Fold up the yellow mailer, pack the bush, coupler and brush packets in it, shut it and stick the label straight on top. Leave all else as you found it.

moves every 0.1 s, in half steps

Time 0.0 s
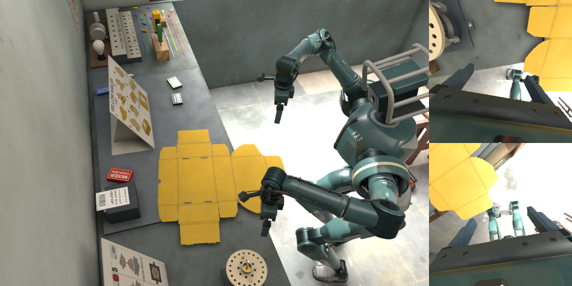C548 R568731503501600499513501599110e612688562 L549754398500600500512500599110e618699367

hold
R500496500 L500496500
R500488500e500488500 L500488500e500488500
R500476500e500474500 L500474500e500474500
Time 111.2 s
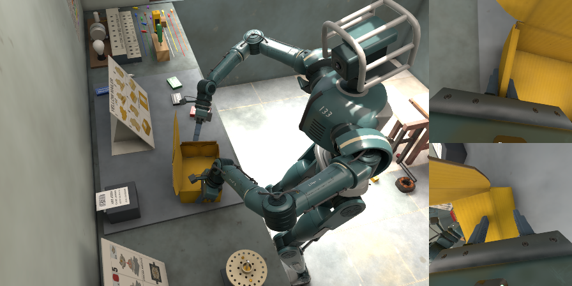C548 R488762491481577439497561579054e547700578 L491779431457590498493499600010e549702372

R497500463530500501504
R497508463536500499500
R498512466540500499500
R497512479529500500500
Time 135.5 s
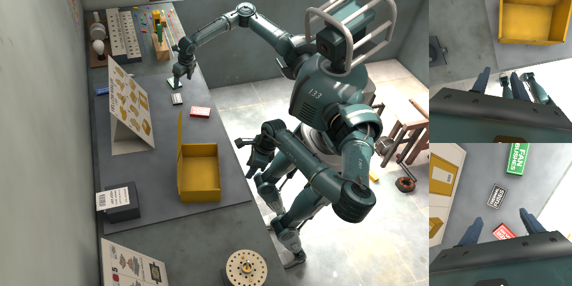C548 R469754578487599511564500577080e539685609 L536735433474597504512500599044e593682368

R456508614500538500500e501508503
R458516613500538500500e493514497
R459534607500540500500e483514485
R462550595502538501500
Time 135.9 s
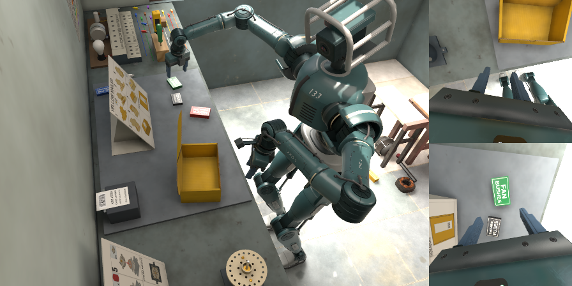C548 R460760601491599514583500555080e538687608 L536735433474597503512500599044e593682368

R472546569502524501500
R483534541502510501500
R492516518
hold
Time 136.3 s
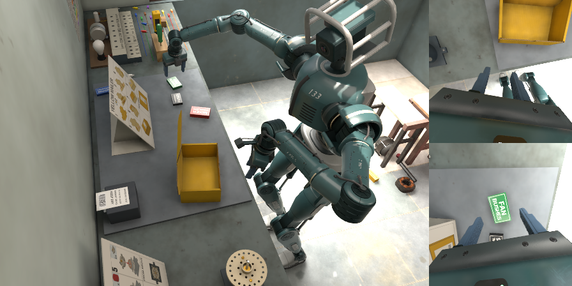C548 R457766609492598515587500548080e534691605 L536735432474597503512500599044e593682369

hold
R501500498
hold
hold
hold
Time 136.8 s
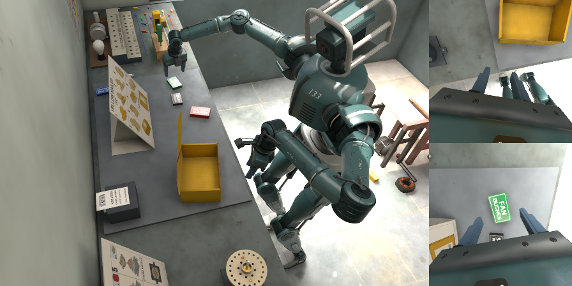C548 R457766609492598516587500549080e534691605 L536735432474597503512500599044e593682368

R493524506
R487550509
R488570507500498500500
R494572504
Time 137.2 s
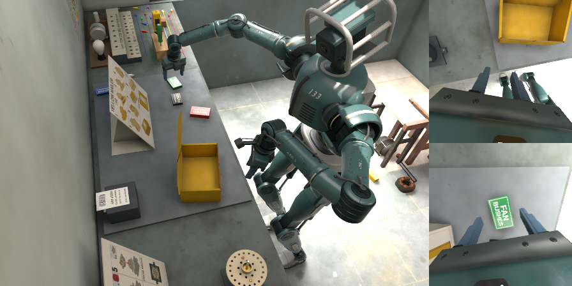C548 R455774611492598515587500549080e531696602 L536735433474597503512500599044e593682368

R498558504
R498540499
R498520499
hold
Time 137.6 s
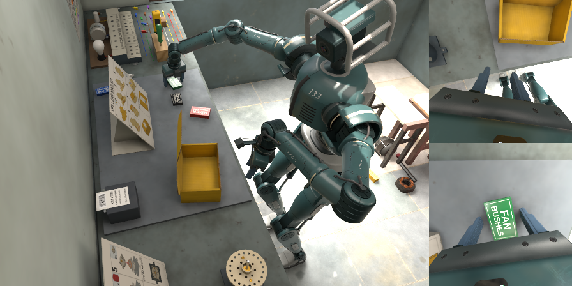C548 R455783611492598515587500549080e529700599 L536735432474597504512500599044e593682369

R500504500
R500504500500500500460
R500504500500500500460
R500504500499500502460
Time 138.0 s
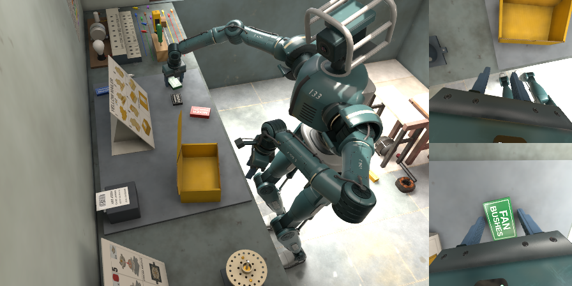C548 R456783611492598516587499549067e529700599 L536735432474597504512500599044e593682369

R498504499497498501460
R496504498497498501460
R496504498499500502460
R496504498499500502490
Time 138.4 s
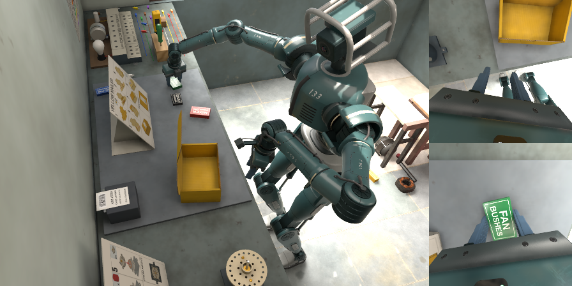C548 R456783611492599515587500550051e529701600 L536735432474597504512500599044e593682368

R498504499500500500490
R498504499500500500490
hold
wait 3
R498476499e505478504
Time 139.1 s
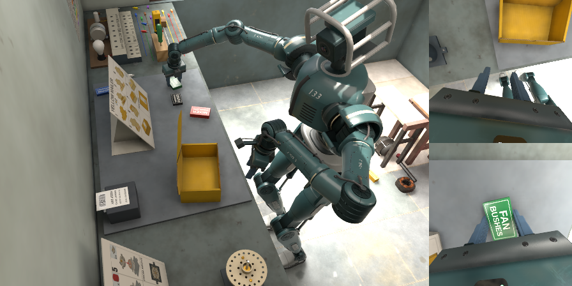C548 R455783611492599515587499550051e529701600 L536735432474597504512500599044e593682368

R498446499
R500406500
R508386493
R517392459500492500500
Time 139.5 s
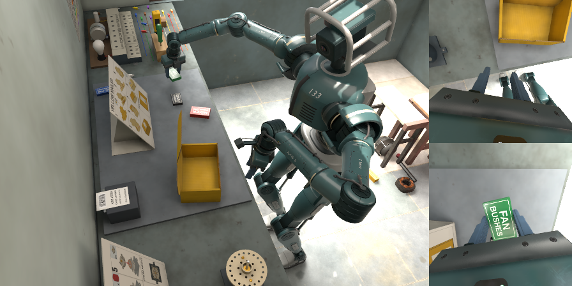C548 R455766610491599515587500550051e532692603 L536735433475597503512500599044e593682368

R528420425500482500500
R539456399500474500500e524472520
R545484384501470498500e514478509
R548498379501470498500e505488503
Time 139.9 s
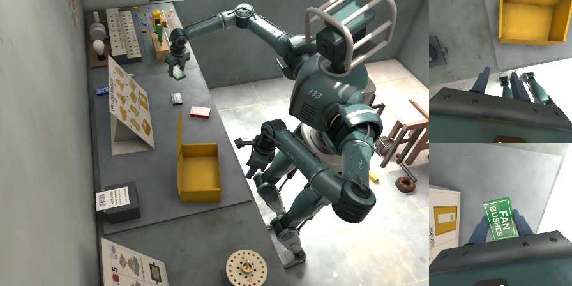C548 R463755590489598513577500564051e538686608 L536735433474597503512500599044e593682368

R547500376500468500500e494488493
R547500376498468499500
R547500376499468497500
R547500376501468498500
